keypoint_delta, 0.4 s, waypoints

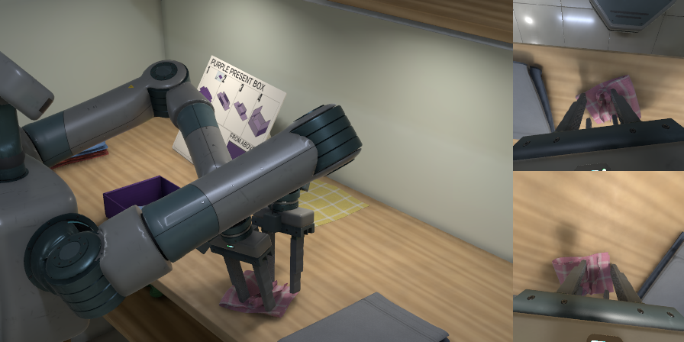R 24 927 1496, -3 98 -17, 77 -9 -64, 58. L -29 927 1436, 20 98 10, -76 9 64, 58. Base. Camera 1754, -1 41 91, 100 3 0

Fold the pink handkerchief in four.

R497495500506502500507499501 L499494501504501498504499499 B500500500
